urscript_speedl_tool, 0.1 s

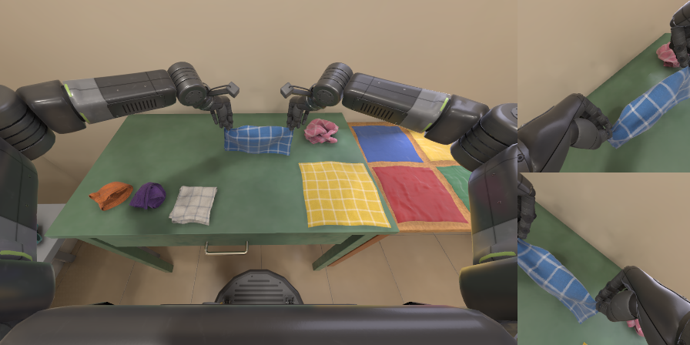R 113 403 508, -13 99 -3, -17 0 99, 0, tips 15 40 125, 21 51 126, 5 50 125, -13 47 122, -28 49 109. L -106 401 508, 14 99 -3, -18 0 -98, 0, tips 16 -40 125, 22 -52 126, 4 -50 125, -12 -47 122, -27 -49 109. Base. Head 0 52. Camera 1416, 0 80 60, 100 0 0

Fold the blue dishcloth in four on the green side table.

speedl(in_tool([-0.002, 0.006, 0.003, 0.00, 0.00, 0.00]), a=5) # right
rq_move(255) # right
set_thumb([0.000, 0.000, 0.000]) # right
set_index([0.000, 0.000, 0.000]) # right
set_middle([0.000, 0.000, 0.000]) # right
set_ring([0.000, 0.000, 0.000]) # right
set_little([0.000, 0.000, 0.000]) # right
speedl(in_tool([-0.002, -0.006, 0.002, 0.00, 0.00, 0.00]), a=5) # left
rq_move(255) # left
set_thumb([0.000, 0.000, 0.000]) # left
set_index([0.000, 0.000, 0.000]) # left
set_middle([0.000, 0.000, 0.000]) # left
set_ring([0.000, 0.000, 0.000]) # left
set_little([0.000, 0.000, 0.000]) # left
set_base([0.000, 0.000, 0.00])
set_head([0.00, 0.00])
